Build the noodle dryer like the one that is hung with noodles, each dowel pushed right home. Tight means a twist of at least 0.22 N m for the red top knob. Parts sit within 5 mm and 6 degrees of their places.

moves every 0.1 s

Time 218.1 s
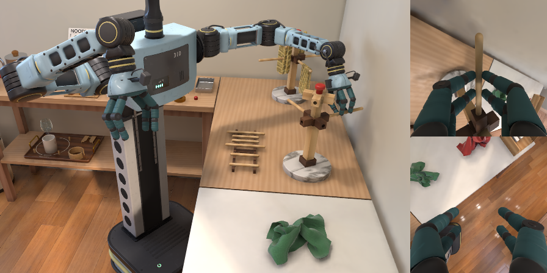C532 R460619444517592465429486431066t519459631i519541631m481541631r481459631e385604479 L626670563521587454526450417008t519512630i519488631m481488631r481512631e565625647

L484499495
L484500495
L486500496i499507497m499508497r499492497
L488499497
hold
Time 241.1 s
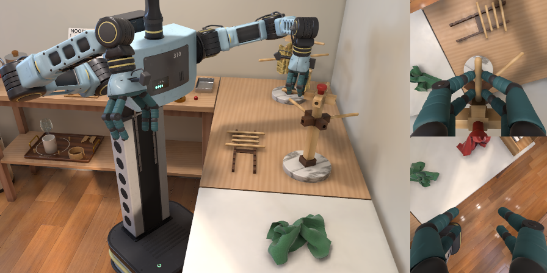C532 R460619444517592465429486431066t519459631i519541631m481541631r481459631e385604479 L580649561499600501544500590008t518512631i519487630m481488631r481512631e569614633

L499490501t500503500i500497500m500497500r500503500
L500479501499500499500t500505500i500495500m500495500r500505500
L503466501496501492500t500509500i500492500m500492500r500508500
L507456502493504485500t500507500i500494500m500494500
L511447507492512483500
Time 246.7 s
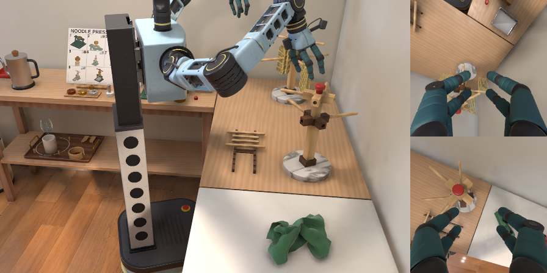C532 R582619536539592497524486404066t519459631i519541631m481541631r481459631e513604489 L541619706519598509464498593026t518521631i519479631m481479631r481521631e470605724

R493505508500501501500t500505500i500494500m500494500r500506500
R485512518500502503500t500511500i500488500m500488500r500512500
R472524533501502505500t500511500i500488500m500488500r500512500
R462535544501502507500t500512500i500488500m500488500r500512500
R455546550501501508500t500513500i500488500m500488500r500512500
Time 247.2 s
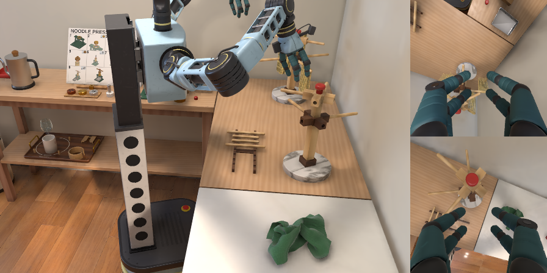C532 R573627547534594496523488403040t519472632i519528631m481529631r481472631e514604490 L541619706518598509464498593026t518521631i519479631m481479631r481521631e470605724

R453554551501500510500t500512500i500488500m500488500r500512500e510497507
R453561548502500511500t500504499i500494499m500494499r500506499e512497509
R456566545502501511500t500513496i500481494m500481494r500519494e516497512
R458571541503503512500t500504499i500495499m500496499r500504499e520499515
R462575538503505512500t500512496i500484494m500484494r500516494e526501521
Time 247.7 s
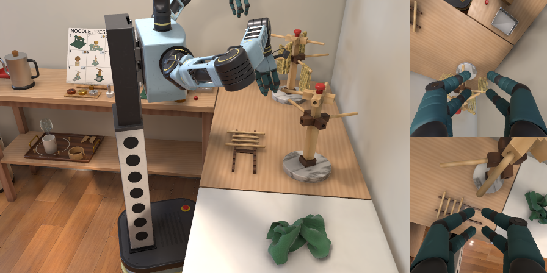C532 R556654566520598497522492403010t519486629i519512629m481513629r481488628e520603494 L541619706519598509464498593026t518521631i519479631m481479631r481521631e470605724

R466578535503507511500t500497501i500504502m500504502r500495502e530503525
R470581533503510511500t500496502i500505503m500505503r500495503e534506531
R474583531503513510500m500508504
R478584529503516509500i500505502
R483583525504518507500
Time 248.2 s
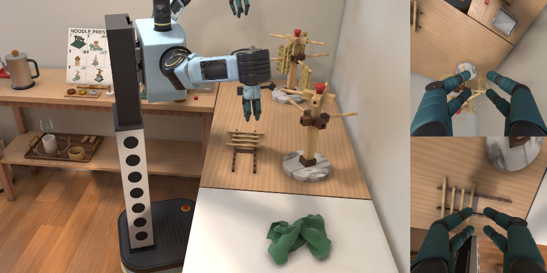C532 R545687579505600497506496400017t519483631i519516631m481516631r481484631e534605508 L541619706519598509464498593026t518521631i519479631m481479631r481521631e470606724

R487579521504519506500r500499500
R491564515504515504500
R494547509503511502500
R497529504502506501500e507519508
R499516501e503515502
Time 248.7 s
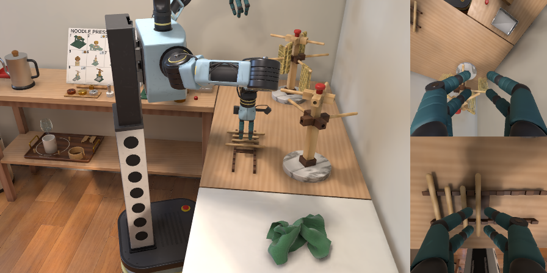C532 R542709585500600499489499401018t519483631i519517631m481517631r481483631e543617518 L541619706519598509464498593026t518521631i519479631m481479631r481521631e470605724

R499508500e501510499
Re500507499
hold
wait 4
R500500499
R500500498
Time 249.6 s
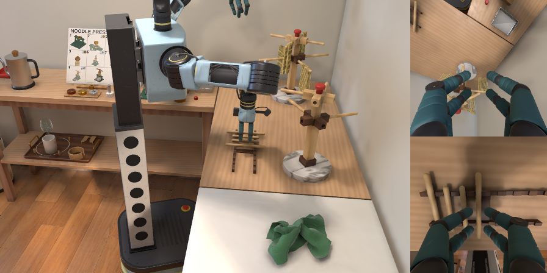C532 R542711585500600500488500401018t519483631i519517631m481517631r481483631e543619517 L541619706519598509464498593026t518521631i519479631m481479631r481521631e470605724

hold
hold
hold
R500508499
R501517499
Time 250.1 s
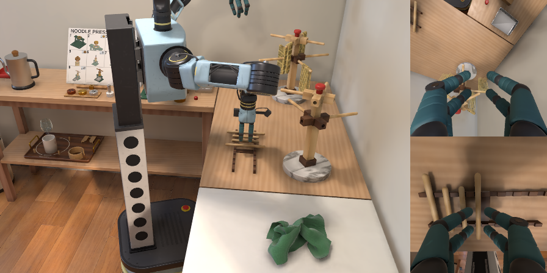C532 R542712585500600500488500401018t519483631i519517631m481517631r481483631e543620517 L541619706519598509464498593026t518521631i519479631m481479631r481521631e470605724

R501524499
R500525500
R499520499
R499513499t500506500i500495500m500495500r500505500e501511501
Re500508499
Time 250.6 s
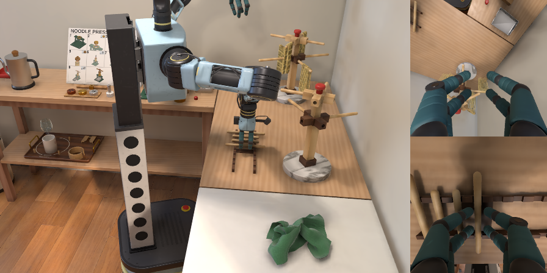C532 R542720584500600500488500401014t519485631i519515631m481515631r481485631e544625519 L541619706519598509464498593026t518521631i519479631m481479631r481521631e470605724

Rt500506500i500495500m500494500
R499500500t500506500i500495500m500494500r500505500
Rt500502499i500498499m500498499r500502499
Rt500505497i500493497m500493497r500507497
Rt500506497i500490496m500491496r500508496
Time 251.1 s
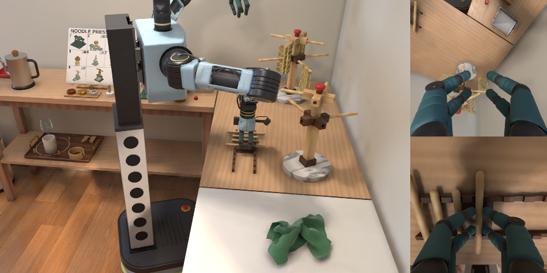C532 R542721585500600500488500401008t519489631i519513631m481512631r481488631e544626519 L541619706519598509464498593026t518521631i519479631m481479631r481521631e470606724

hold
Rt500505498
hold
Ri500491497
R499494499
R499486499
R500479498500505500500
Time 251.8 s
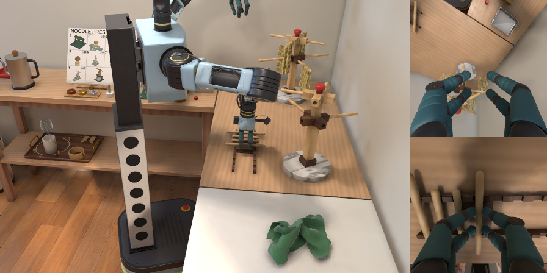C532 R542719585500600500488500401007t519489631i519513631m481512631r481488631e544625519 L541619706519598509464498593026t518521631i519479631m481479631r481521631e470606724

R502477496500515500500
R504474491500529500500
R507468485500543500500
R508463480500553500500e483488473
R508460476500559500500e479486469
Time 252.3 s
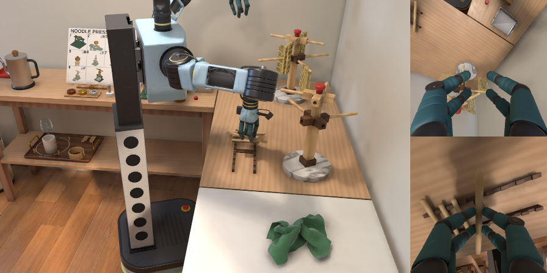C532 R545707581500600500448501414007t519489631i519513631m481512631r481488631e540621510 L541619706519598509464498593026t518521631i519479631m481479631r481521631e470606724

R506459472500562500500e475488467
R506460470500563501500e472491466
R506461466499564501500e470495468
R507463463499563501500e467498468
R509464460499563501500e465502469
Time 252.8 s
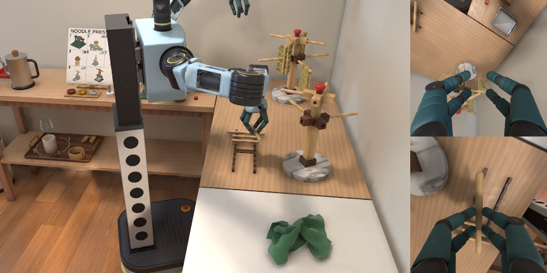C532 R548691568500600500401500487007t519489631i519513631m481512631r481488630e528618496 L541619706519598509464498593026t518521631i519479631m481479631r481521631e470605724

R512466457499563500500e463504470
R516467454499562500500
R519469451499562500500
R522471451500559501500
R524473453500556501500
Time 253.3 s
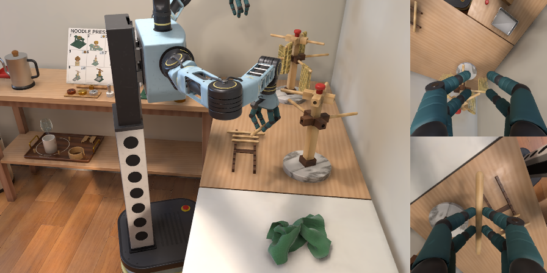C532 R554678550500600501427500568007t519489631i519513631m481512631r481488630e512621485 L541619706519598509464498593026t518521631i519479631m481479631r481521631e470606724

R524478462499547500500
R521485475499535500500
R516492488499521500500
R511496496499511500500
R506498500
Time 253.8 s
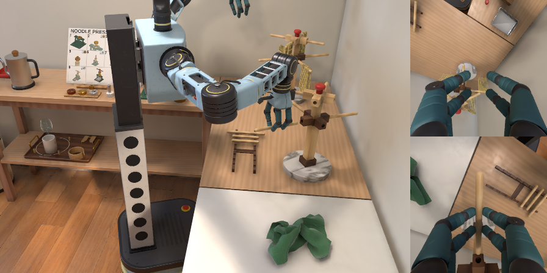C532 R563672540500600501466499594007t519489631i519513631m481512631r481488630e510622484 L542619706519598509464498593026t518521631i519479631m481479631r481521631e470606724

hold
R501500500
hold
hold
hold
Ri500491496m500491496r500506498
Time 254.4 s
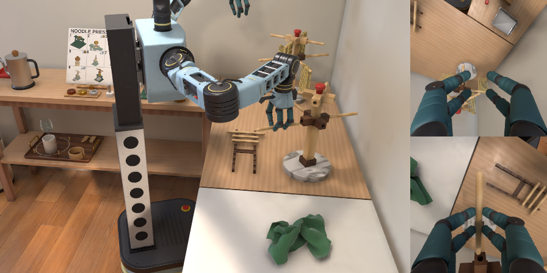C532 R564672540500600500467500594007t519489631i519513631m481512631r481488630e511621484 L541619706519598509464498593026t518521631i519479631m481479631r481521631e470606724

hold
hold
hold
R500498501500498499500
R503496503500497499500
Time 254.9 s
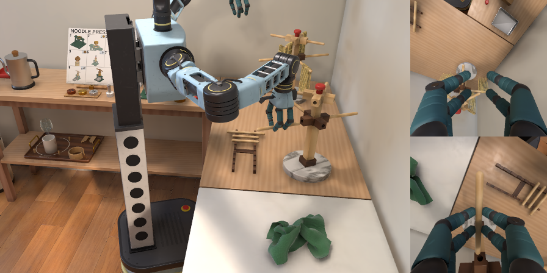C532 R564672540500600500467500594007t519489631i519512631m481511631r481487631e511621484 L541619706519598509464498593026t518521631i519479631m481479631r481521631e470606724

R508496505500497500500
R512497506500498501500
R513497505499499503500
R513495505499499503500
R513496505499500503500
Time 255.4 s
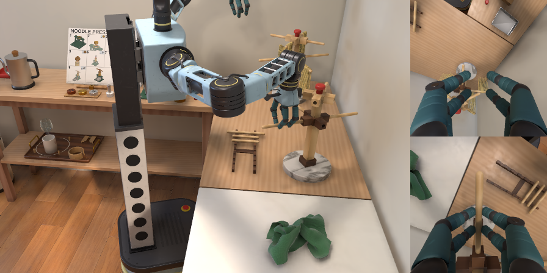C532 R568670542498600499464500593007t519489631i519512631m481511631r481487631e516619487 L542619706519598509464498593026t518521631i519479631m481479631r481521631e470606724

R514497505e515490511
R514499506e513490510
R514500506500500499500
R512500505
R510500503
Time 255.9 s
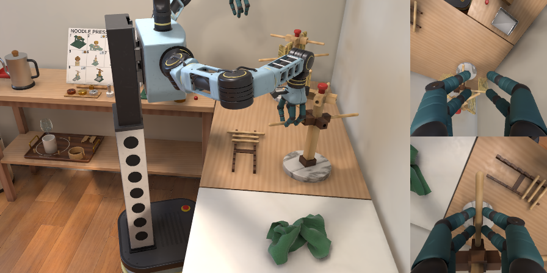C532 R574670544496600499464500593007t519489631i519512631m481511631r481487631e521615491 L541619706519598509464498593026t518521631i519479631m481479631r481521631e470605724

hold
hold
hold
hold
hold
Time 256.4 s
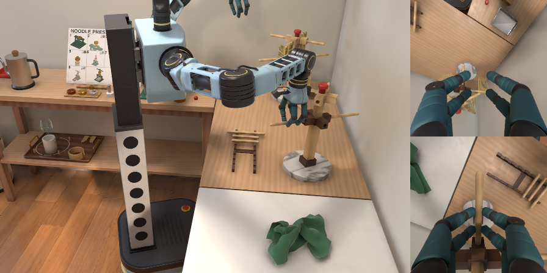C532 R575670544496600499464500593007t519489631i519512631m481511631r481487631e522615492 L541619706519598509464498593026t518521631i519479631m481479631r481521631e470605724

R501499501
hold
hold
hold
hold
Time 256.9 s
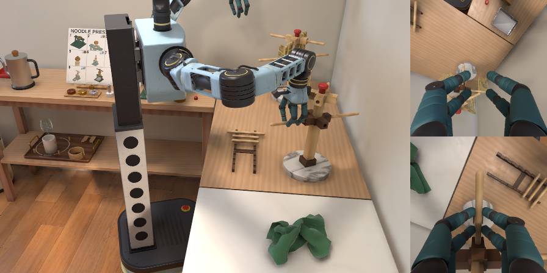C532 R575670544497600499464500593007t519489631i519512631m481511631r481487631e522615492 L541619706519598509464498593026t518521631i519479631m481479631r481521631e470605724

hold
hold
hold
Rm500493497r500508497
hold
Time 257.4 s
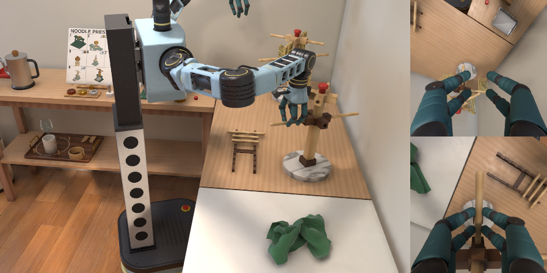C532 R576670544497600499464500593007t519489631i519512631m481511631r481487631e522615492 L541619706519598509464498593026t518521631i519479631m481479631r481521631e470605724

hold
hold
hold
hold
hold
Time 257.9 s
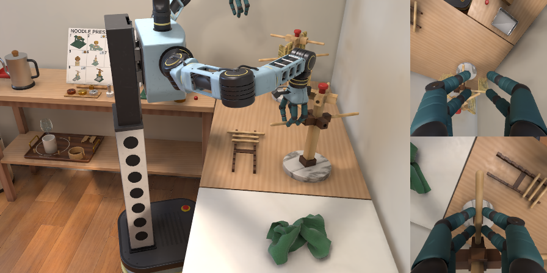C532 R576670544497600499464500593007t519489631i519512631m481511631r481487631e522615492 L541619706519598509464498593026t518521631i519479631m481479631r481521631e470605724

hold
hold
R498500500501500499500
R496501499501500498500
R495502499501500497500
